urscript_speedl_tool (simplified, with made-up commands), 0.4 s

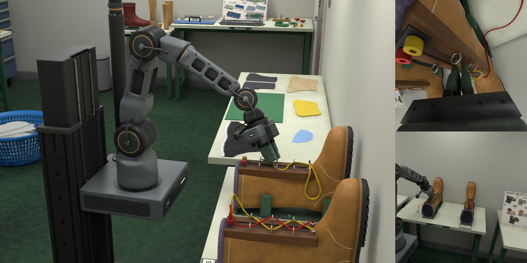R 219 624 1396, 41 86 -31, 60 0 80, 6. Base. Camera 799, 0 36 93, 100 0 0

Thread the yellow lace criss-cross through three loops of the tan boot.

speedl(in_tool([0.013, 0.004, -0.005, 0.00, 0.06, -0.05]), a=5)
rq_move(255)
set_base([0.000, 0.000, 0.000])
